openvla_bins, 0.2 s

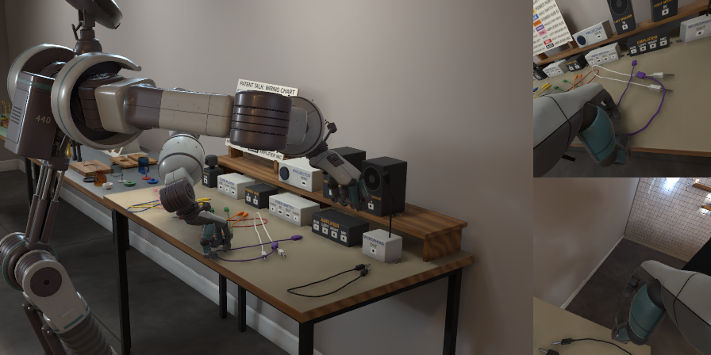R 224 83 1752, 21 89 39, 58 21 -78, 20, tips 24 30 133, 25 87 135, 9 54 93. L -147 242 2066, 17 97 15, -50 22 -84, 20, tips 24 -30 134, 25 -87 135, 8 -54 93. Base. Camera 1571, 0 -97 -26

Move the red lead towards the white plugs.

128 128 128 128 128 128 44 128 128 128 128 128 128 128 128 128 128 124 127 128 128 128 43 128 128 128 128 128 128 128 128 128 128 128 128
